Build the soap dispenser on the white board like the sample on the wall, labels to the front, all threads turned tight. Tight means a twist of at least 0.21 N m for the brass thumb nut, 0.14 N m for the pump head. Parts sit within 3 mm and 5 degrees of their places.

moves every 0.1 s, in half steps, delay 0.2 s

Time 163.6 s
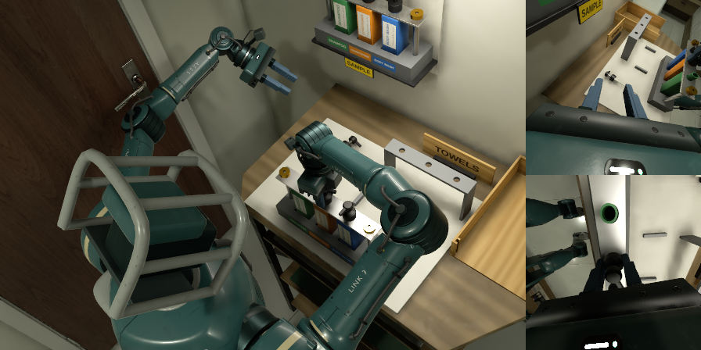C553 R481758415499600500564501577031e521686353 L466745497576557468462500408037e378721456

R500498500498612500500
R500498500498614500500e481472502
R500498500500612498500
R500498500500612498500
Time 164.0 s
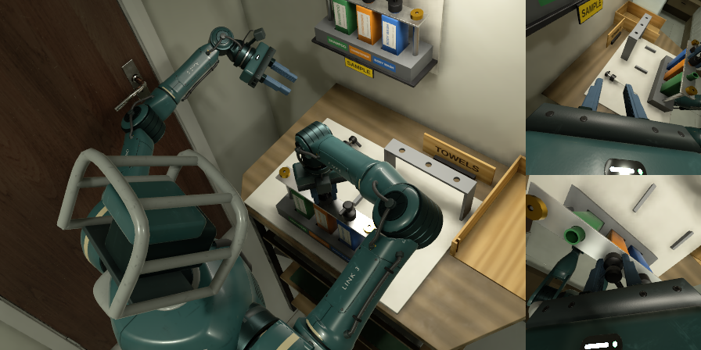C553 R481758415499600500600501503031e518680353 L466745497576557468462500408037e378721456

R502498500500612500500
R502498500500608500500
R502496500500586498500
R502496500500564498500e479478501
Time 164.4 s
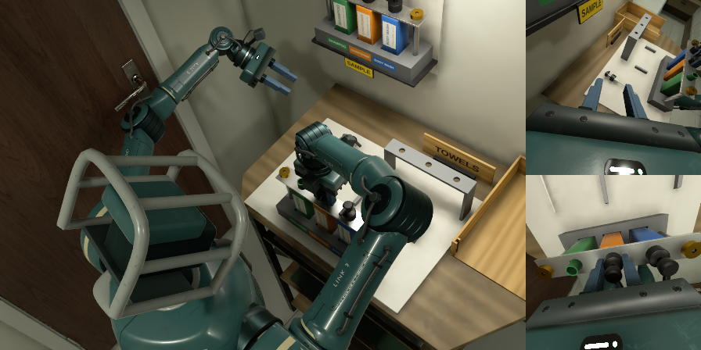C553 R481758415499600500570500429031e514675353 L466745497576557468462500408037e378721456

R502496500500536498500
R500496500500514500500
hold
hold
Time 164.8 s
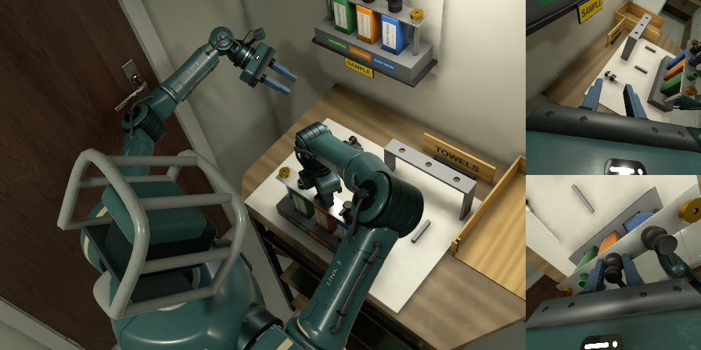C553 R481758415500600500539500408031e510671353 L466745497576557468462500408037e378721456

R500496500500502500517
hold
hold
hold
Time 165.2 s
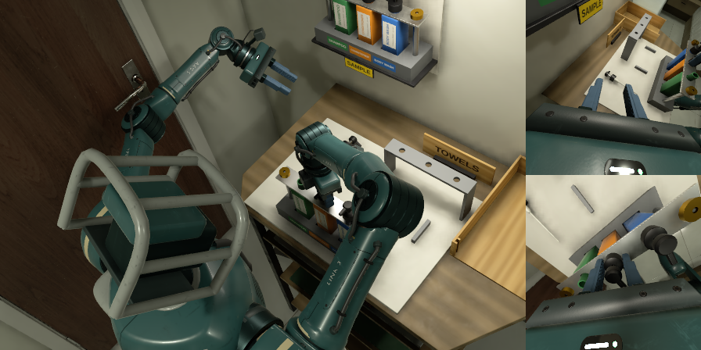C553 R481758415500600500538500408037e510671353 L466745497576557468462500408037e378721456

R500502500
hold
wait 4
R500504500
hold
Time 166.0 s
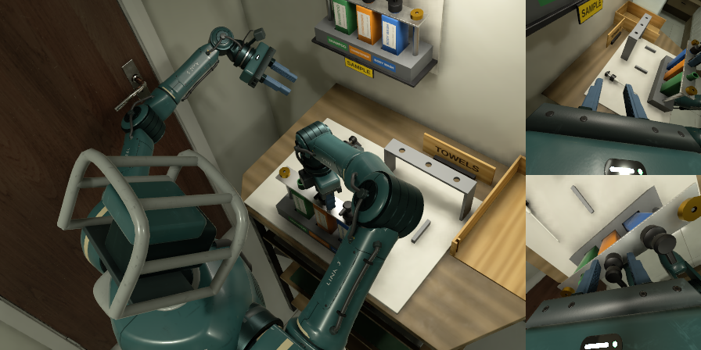C553 R481758415500600500538500407048e510671353 L466745497576557468462500408037e378721456

hold
hold
R500488500
R500470500
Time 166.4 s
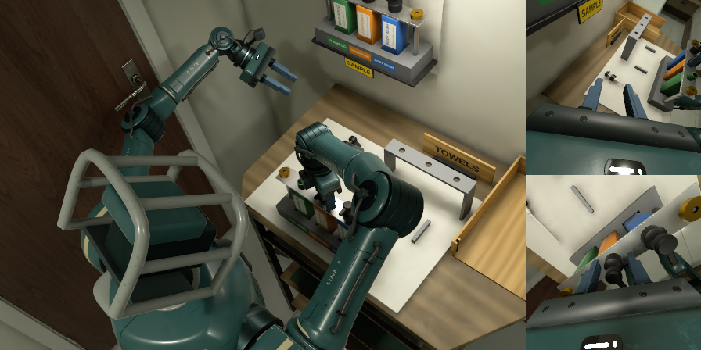C553 R481758415500600500538500407048e510671353 L466745497576557468462500408037e378721456

R506448499502498499500
R517432498505492495500
R536430496512484493500
R557436495517476488500
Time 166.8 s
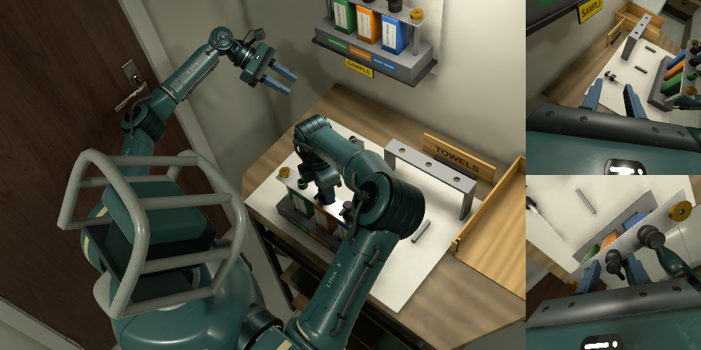C553 R482750415501600502539501408048e510668351 L466745497576557468462500408037e378721456

R580452493522470485500
R597466491527464482500
R606478487529462480500
R606486487529462480500
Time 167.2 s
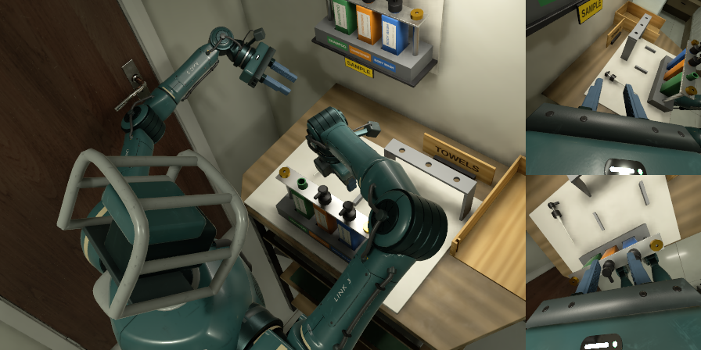C553 R496738414508598517556509418048e515662339 L466745497576557468462500408037e378721456

R604492488529462482500
R606494489529462480500e549532411
R606494489529460480500e553554410
R604492488529460480500e553574410
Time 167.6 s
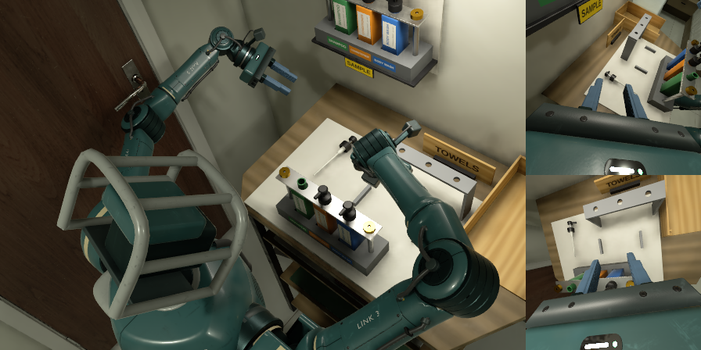C553 R518735411513590542579516441048e528665320 L466745497576557468462500408037e378721456

R604492488529460480500
R603490492531460481500
R598488493531462481500
R597488491529464480500
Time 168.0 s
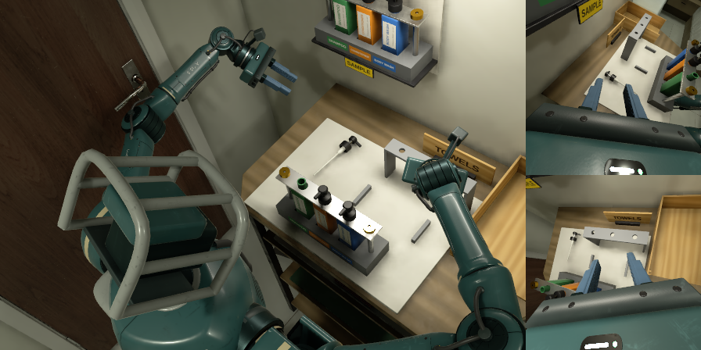C553 R541732409509576564595514470048e538679301 L466745497576557468462500408037e378721456

R585488490525468481500
R568490492520474486500
R547494495513482489500
R525496498508490494500
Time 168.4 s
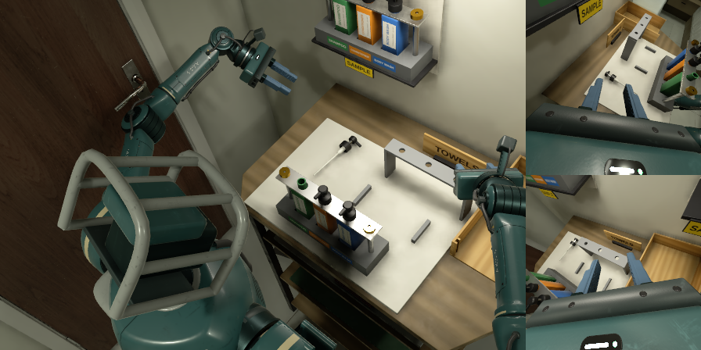C553 R561730407500561580600505497048e542694291 L466745497576557468462500408037e378721456

R511498498
hold
R500500500500500498500
hold
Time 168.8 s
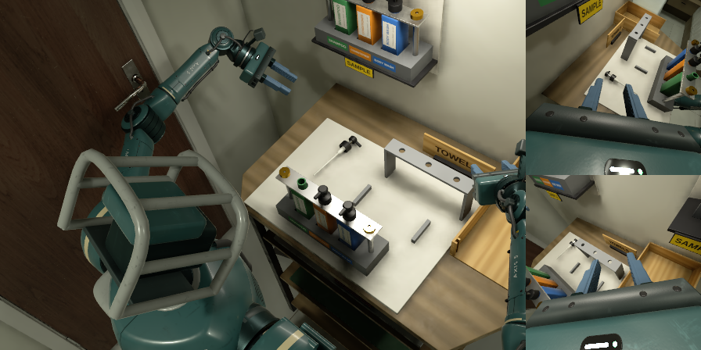C553 R566729407496556582600501503048e543699290 L466745497576557468462500408037e378721456

hold
B501504499
B502510496
B503518494
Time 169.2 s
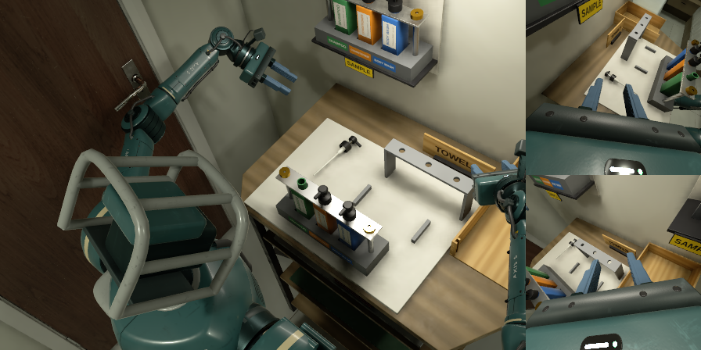C553 R566729407497556583600500503048e543699290 L466745497576557468462500408037e378721456

B504524492
B505529490
B506532489
B506533489
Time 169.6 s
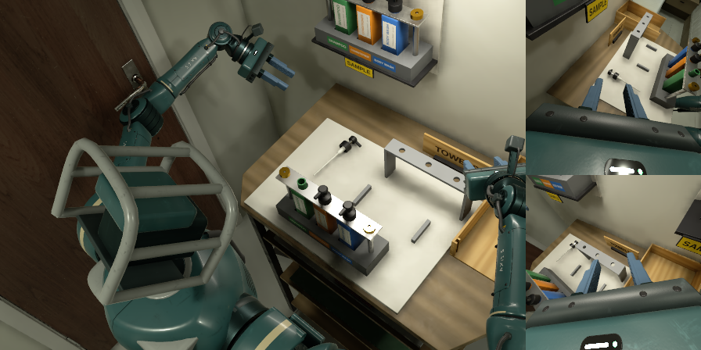C553 R562729410499556583600500501048e538699293 L465745503575557467460500408037e376721462

B505532489
B505529490
B504525491
B503519493
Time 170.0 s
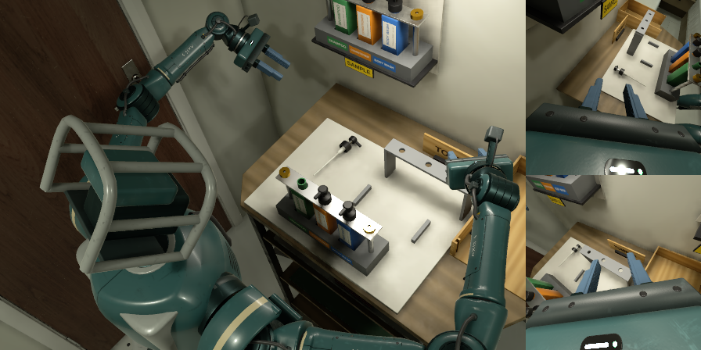C553 R556729417501556583600500498048e528699301 L461745513574557464457500410037e371721475

B502512496
hold
hold
hold
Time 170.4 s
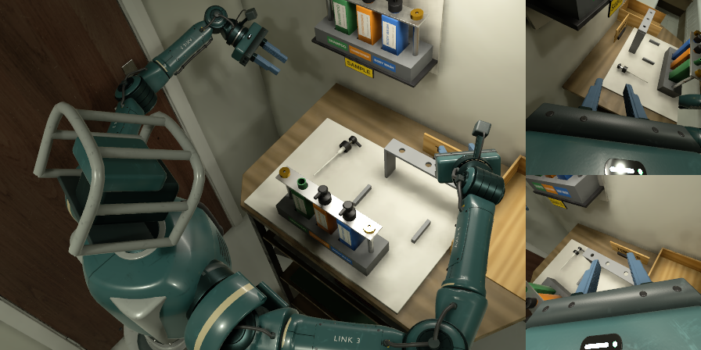C553 R553729420503556583600500496048e522699305 L460745518573557463455500411037e369721483

hold
hold
L505506489499494506500
L512514476497486514510
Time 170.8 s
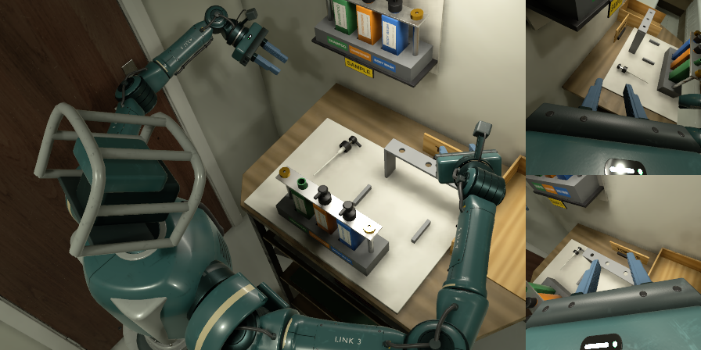C553 R553729420503556583600500496048e522699305 L460745517573557463455500411037e369721482

L520526460494474525500
L525536447490466533500
L530540435490462534500
L531542431489460536500
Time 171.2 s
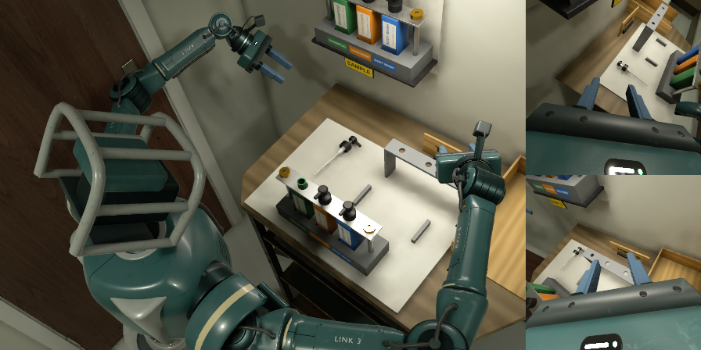C553 R553729420503556583600500496048e522699305 L463749511569566471469492405047e365720483

L532542429489460538500
L530544427489460538500
L529542425489458538500
L529542425489458538500
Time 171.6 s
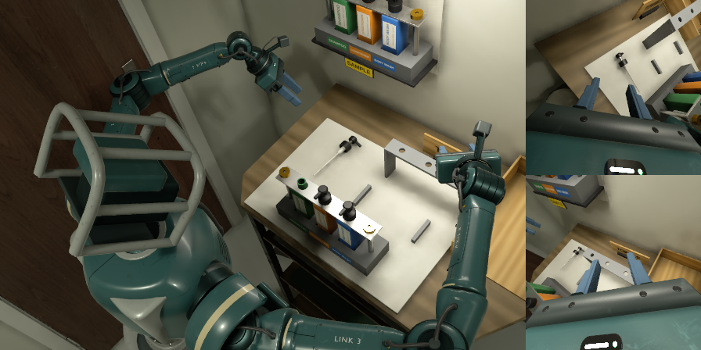C553 R553729420503556583600500496048e522699305 L470758496556581484501480402047e367717483

L531544425489458538500
L531544431491460539500
L533546440491460537500
L534548453490462534500
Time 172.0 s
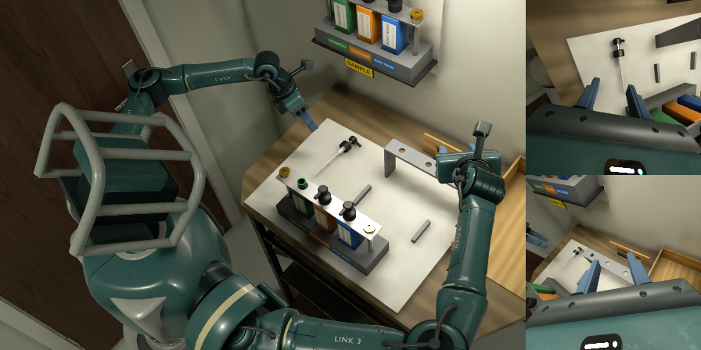C553 R553729420503556583600500496048e522699305 L477768480534593491537477410047e380715482

L532548471490468531500
L532546487494476523500
L527536500497484514500
L519526507499492506500
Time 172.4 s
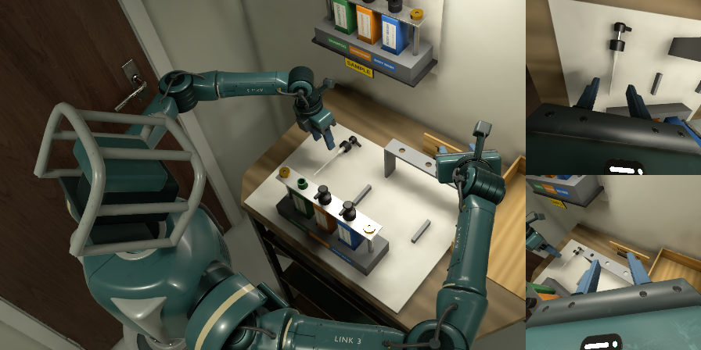C553 R553729420503556583600500496048e522699305 L484778472513599490563484424047e400716476

L511516507
L507508504500500500500
L503502503
hold
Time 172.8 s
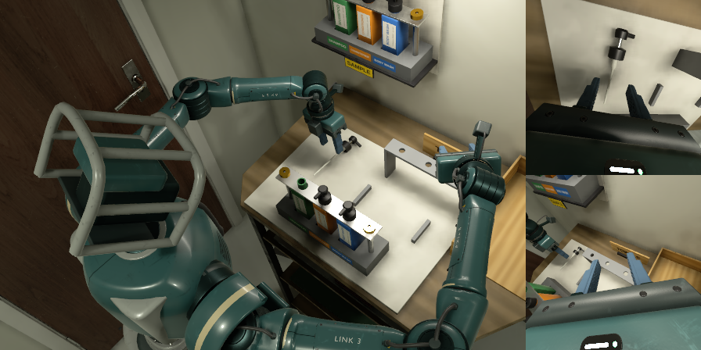C553 R553729420503556583600500496048e522699305 L488783472509599490568486428047e408719471

hold
L505508503502500500500
L512518509503500503500
L520532517505500503500
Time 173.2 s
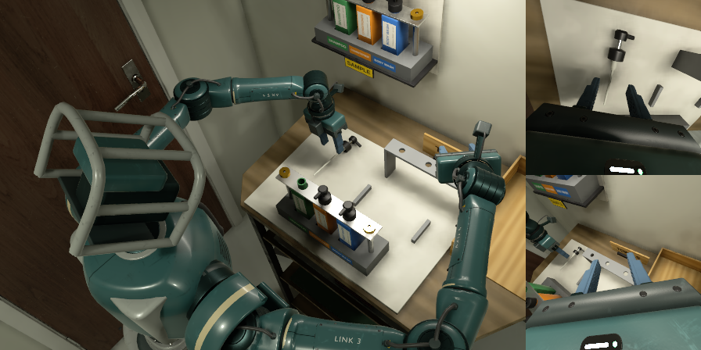C553 R553729420503556583600500496048e522699305 L488783473509599490568486428047e409719471

L527542523507500504500
L531546526505500503500
L531542524503500503489
L520530517
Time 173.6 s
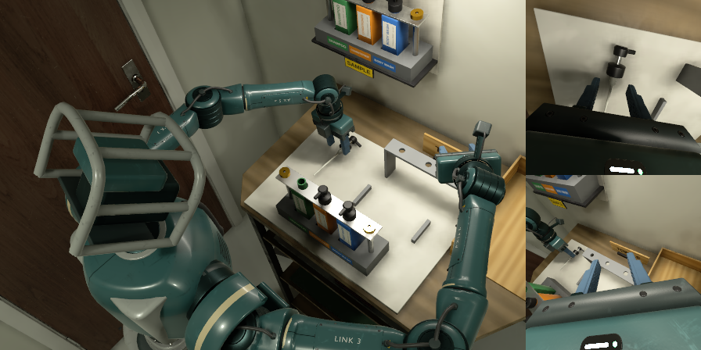C553 R553729420503556583600500496048e522699305 L493791477506600494568491427047e415722466

L512516511
L505506505
hold
hold
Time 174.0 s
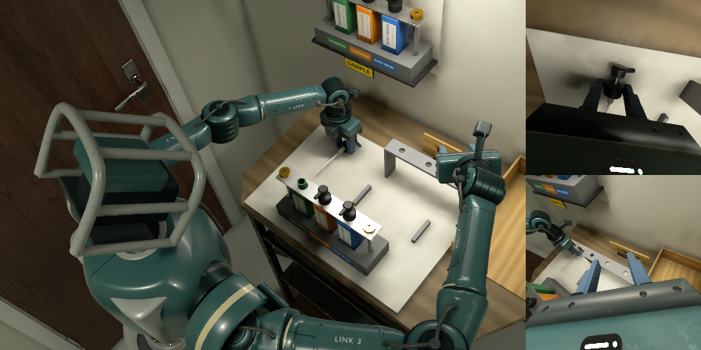C553 R553729420503556583600500496048e522699305 L496796480505600494568492427036e425726456

hold
L500500502500500498487
hold
hold
hold
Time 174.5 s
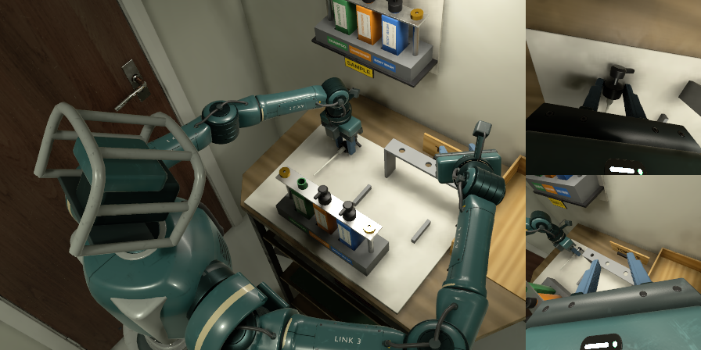C553 R553729420503556583600500496048e522699305 L496797480506600495568492427031e425726456

L500498498
L497492495500500502490
L490484491
L480472483
L471462476
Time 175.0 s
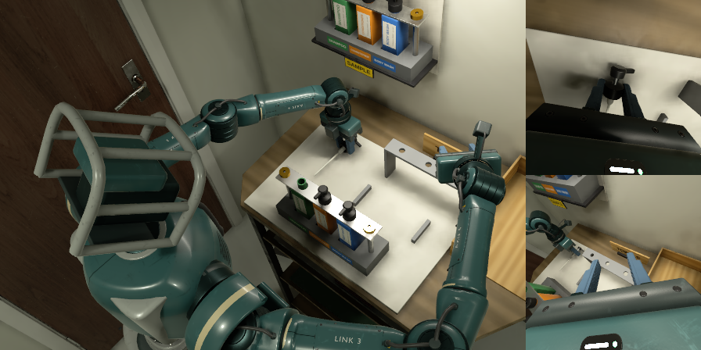C553 R553729420503556583600500496048e522699305 L496796479505600494568492427030e424726457

L469456474
L470456472
L470454472499502498500
L470446472500506492500e452464536
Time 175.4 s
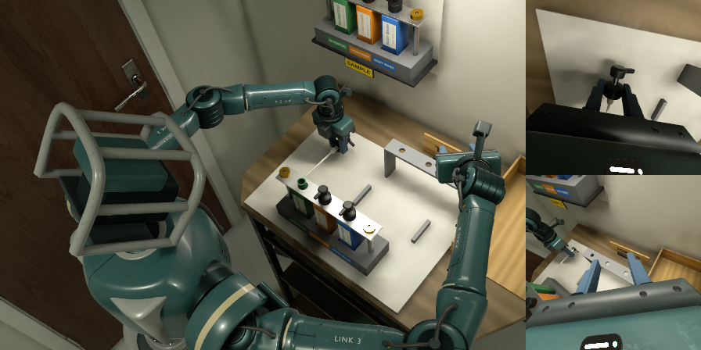C553 R553729420503556583600500496048e522699305 L491788475506600495568493427030e415721467

L476430473501514480500
L478418472499522469500
L482410471500528459500
L485404470501530455500
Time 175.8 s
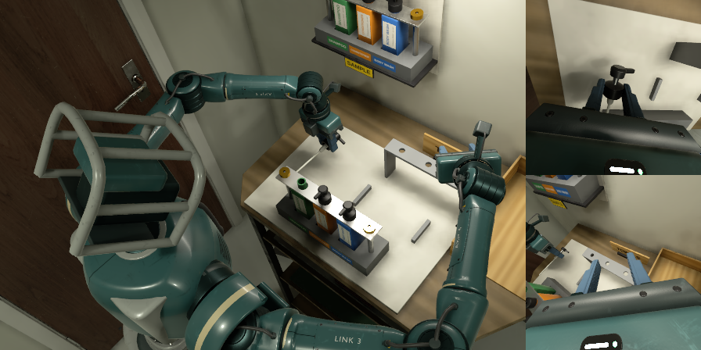C553 R553729420503556583600501496048e522699305 L485776469513599495563488424030e403714475

L488406466501532453500
L488410464499532452500
L489414460499532452500
L488418458501532453500
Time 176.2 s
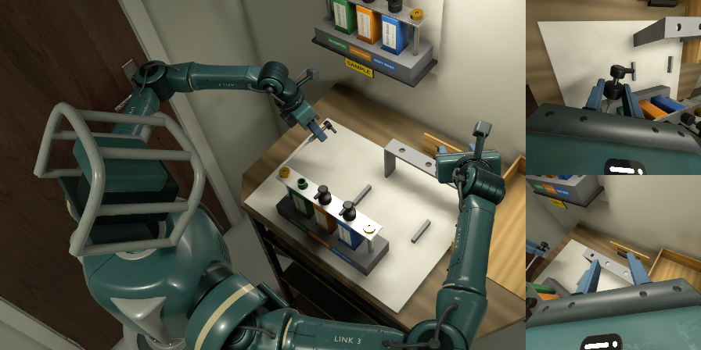C553 R553729420503556583600500497048e522699305 L482756463542590490539472412030e384710481

L489422454501532453500
L487424452501532453500
L486432449499530452500
L484436447500532451500e453520497
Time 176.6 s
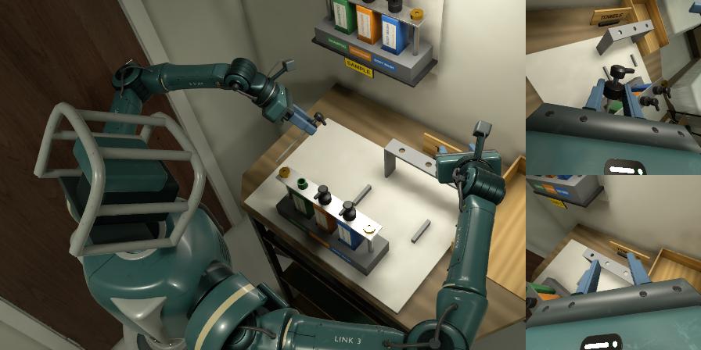C553 R553729420503556583600501496048e522699305 L479738454568570478506465406030e370711483

L483444444502532451500
L483450442501532453500
L483460442501532453500
L482466446501532453500
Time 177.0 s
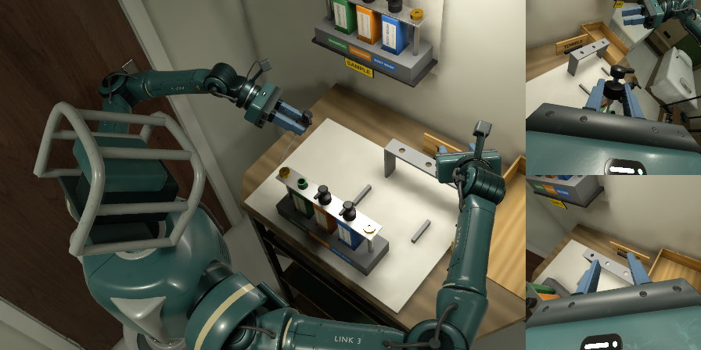C553 R553729420503556583600500496048e522699305 L476724443581543461472471409030e360716483

L483478453501530453500
L487490462500528457500
L490504473501522463500
L494514484502516474500
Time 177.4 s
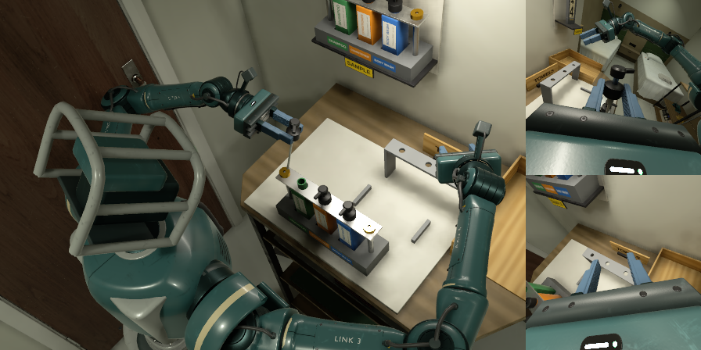C553 R553729420503556583600500496048e522699305 L472717431580516443444487418030e357728481

L498518493501510486500
L499520498501506494500
L500516498500502498500
L500508498
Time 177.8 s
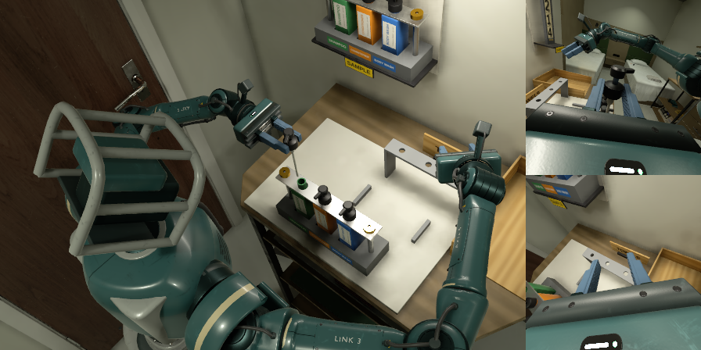C553 R553729420503556583600500496048e522699305 L471719427574501433433499426030e359741476

L500504500
hold
hold
L500500500
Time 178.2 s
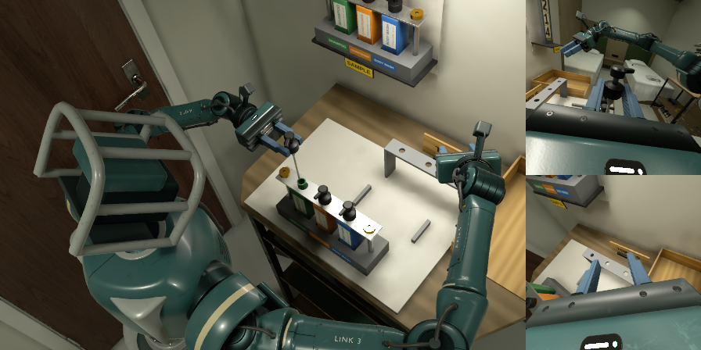C553 R553729420503556583600500496048e522699305 L471721427573500432432500427030e359743475

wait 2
L500504498
L503514497500500498500
L503536497
L502558499
L500574498
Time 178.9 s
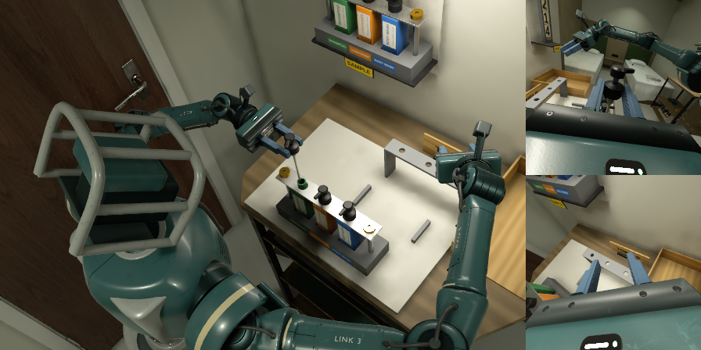C553 R553729420503556583600500496048e522699305 L471723427574500432432500426030e359744475

L500580500
L500580500502500500500
L500572500
L500558500
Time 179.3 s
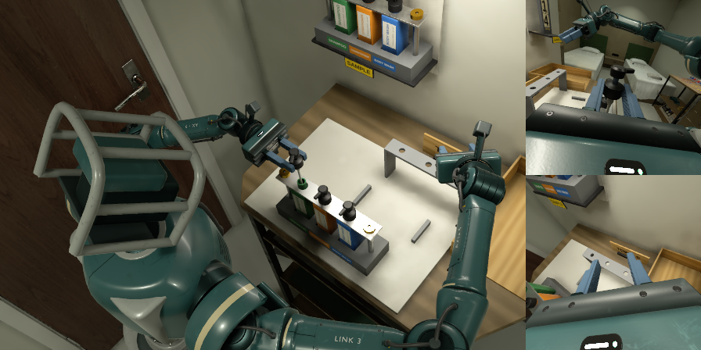C553 R553729420503556583600500496048e522699305 L471738426574500432432501426030e357752470

L500542500
L502526500
L500512500
L500506500
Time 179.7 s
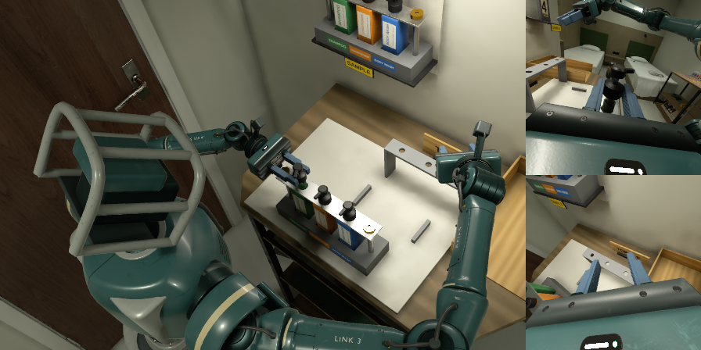C553 R553729420503556583600500496048e522699305 L471751426573500432432501427030e356758466

hold
hold
hold
L500502500
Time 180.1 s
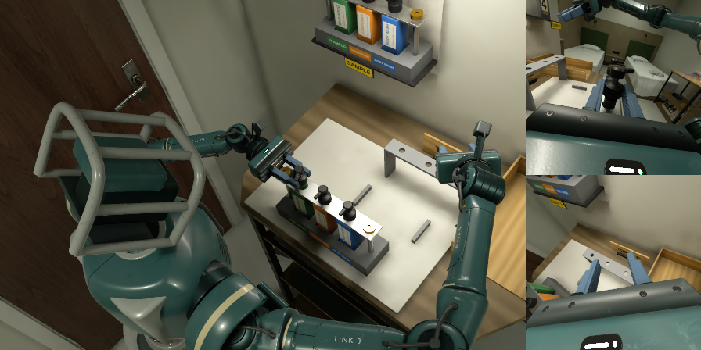C553 R553729420503556583600500496048e522699305 L471753426573501432432501427030e356759465

L498506501
L498510501
L500510502
L500508500
L500508500
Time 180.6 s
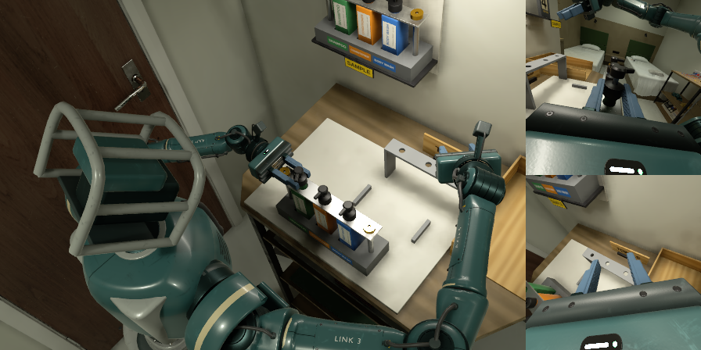C553 R553729420503556583600500496048e522699305 L471754427573501432432501427030e355759465

L500510500500500502500
hold
hold
L502506500
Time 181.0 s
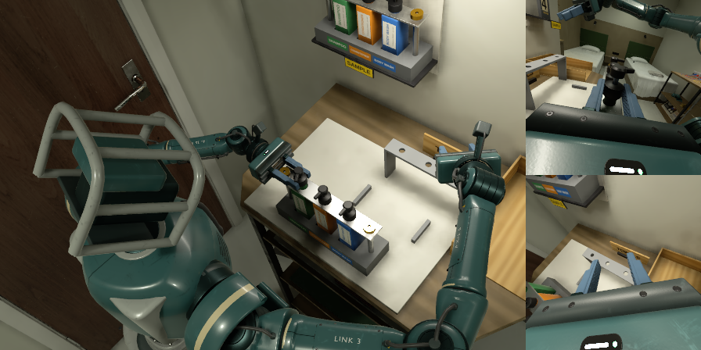C553 R553729420503556583600500496048e522699305 L471754427573499432432501427030e355760464

L503504503
L501502502
L500504502
L498504501
L496504501
